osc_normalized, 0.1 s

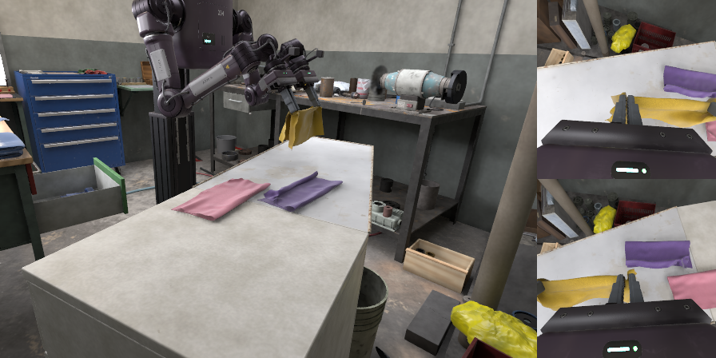R 537 -83 1016, 55 0 -83, 0 -100 0, 9. L 537 86 1015, 55 0 -84, 0 -100 0, 3. Base. Camera 1036 -1027 1160, -49 80 -34, 84 54 4

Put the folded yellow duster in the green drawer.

[0.001, -0.003, -0.001, 0.000, 0.000, 0.000, 0.90, 0.001, -0.002, 0.000, 0.000, 0.000, 0.000, 0.97, -0.049, -0.019, -0.056]
